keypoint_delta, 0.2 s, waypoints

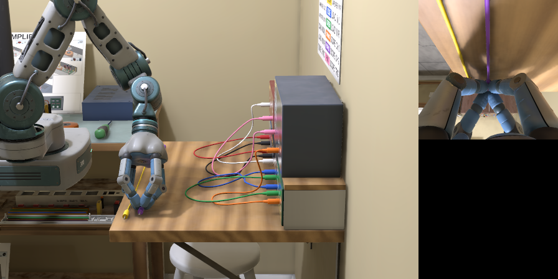R -160 574 1441, -3 80 -60, 68 -43 -60, 3, tips 0 -14 154, 13 0 154, 0 8 152, -9 0 152. Base. Camera 604, 0 29 96, 100 2 0

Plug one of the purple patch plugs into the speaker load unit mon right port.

R500470500503498497497502503t500506497i488500493m500493496r507500496 B500500500
